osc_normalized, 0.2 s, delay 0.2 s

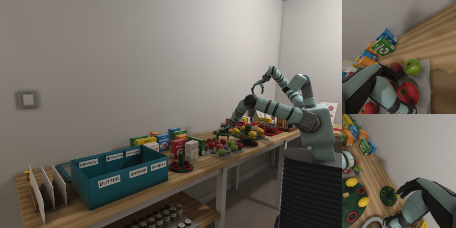R 452 -198 413, 0 0 -100, 100 0 0, 55, tips 13 5 104, 18 73 105, 3 73 105. L 629 84 61, 0 0 -100, -86 -51 0, 63, tips 13 -1 105, 18 -77 105, 3 -77 105. Base. Camera 103 1594 479, 56 -82 -15, -83 -56 1

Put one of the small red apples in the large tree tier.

[0.000, 0.000, 0.000, 0.000, 0.000, 0.000, -0.39, 0.000, 0.000, 0.000, 0.000, 0.000, 0.000, 0.000, 0.000, 0.000, 0.004, -0.004, -0.027, 0.000, 0.000, 0.000, -0.30, 0.000, 0.000, 0.000, 0.000, 0.019, 0.000, 0.000, 0.014, 0.000, 0.000, 0.000, 0.000]
